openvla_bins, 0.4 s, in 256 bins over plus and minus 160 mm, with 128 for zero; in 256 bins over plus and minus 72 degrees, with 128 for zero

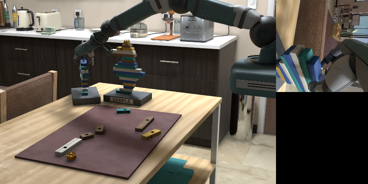R -261 -143 1746, -14 54 83, -97 10 -23, 24, tips 16 20 124, 15 74 126, 6 43 74. Base. Camera 526, -1 -96 -27

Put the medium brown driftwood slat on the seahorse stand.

136 127 93 125 127 128 62 128 128 128 128 128 128 128 128 128 128 128 128
